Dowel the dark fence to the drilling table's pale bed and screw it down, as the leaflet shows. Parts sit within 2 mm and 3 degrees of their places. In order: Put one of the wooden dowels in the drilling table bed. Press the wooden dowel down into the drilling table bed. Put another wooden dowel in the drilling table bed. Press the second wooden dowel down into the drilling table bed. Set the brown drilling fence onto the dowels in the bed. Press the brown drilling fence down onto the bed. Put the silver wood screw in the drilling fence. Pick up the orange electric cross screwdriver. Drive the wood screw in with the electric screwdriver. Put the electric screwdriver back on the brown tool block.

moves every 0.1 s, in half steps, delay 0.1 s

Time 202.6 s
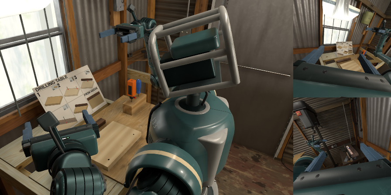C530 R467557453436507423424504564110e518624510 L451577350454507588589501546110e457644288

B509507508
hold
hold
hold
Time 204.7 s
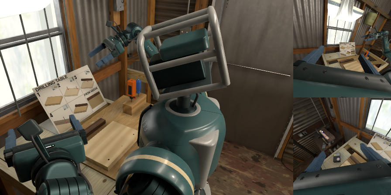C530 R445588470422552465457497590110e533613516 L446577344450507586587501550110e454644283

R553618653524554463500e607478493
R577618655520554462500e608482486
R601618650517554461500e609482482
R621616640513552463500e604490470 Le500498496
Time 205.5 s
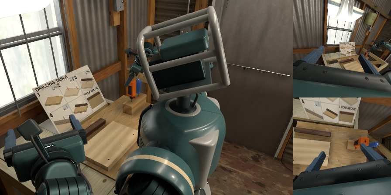C530 R483636528460587528523480595110e577607507 L446577344450507586587501550110e454644283

R631582539497534475500e565512458
R616570524496530478500e554512462
R599560513495524482500e543508466
R579548504495518487500e534506472
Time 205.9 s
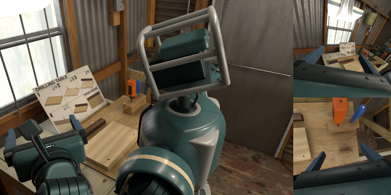C530 R510653536484593533543477587110e591610498 L446577344450507586587501550110e454644283

R556536500496514491500e523510476
R534522500497508493500
R514508499
hold
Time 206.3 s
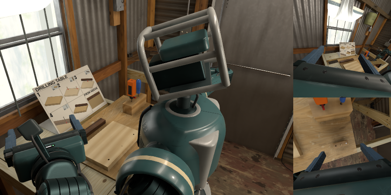C530 R523661537494595531550476583110e597611493 L446577344450507586587501550110e454644283

hold
hold
R498514501496500500460
R497528499491500499460
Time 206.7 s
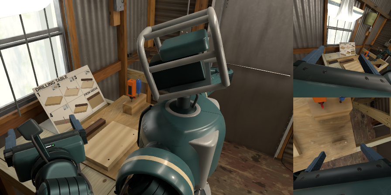C530 R523661537495595531550476583110e597611492 L446577344450507586587501550110e454644283

R499536496489500498460
R499536496489500498460
R497534497489500498460
R497534497489500498460
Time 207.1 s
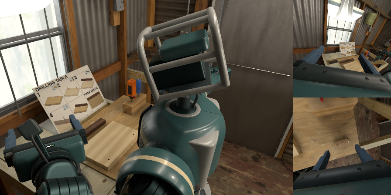C530 R523668536496597524549481585080e595610494 L446577344450507586587501550110e454644283

R499536496489500500460
R498536494489500500460
R498534494489500498500e487506511 Le501500502
R499534496489500498500e484506513
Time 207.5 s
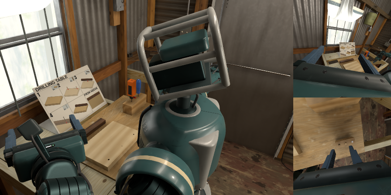C530 R522676535497599515549489586039e593610496 L446577344450507586587501550110e454644283

R497534497489500498500e484502513
R499534496489500498500e487502510
R499534496489500498500
R497534497490500497500
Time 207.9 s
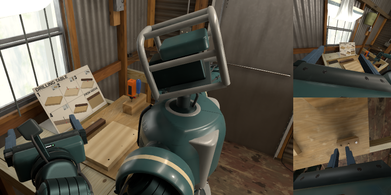C530 R522683534498600506549495587022e590611499 L446577344450507586587501550110e454644283

R499536496491500499500
R499534498493498498500
R500532500496500500500
R498528501
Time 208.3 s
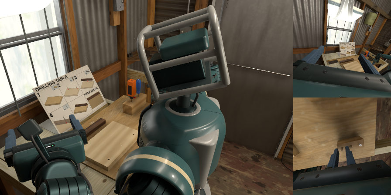C530 R522691534500600500548500587022e586611501 L446577344450507586587501550110e454644283

R500516500
hold
R502500499
hold
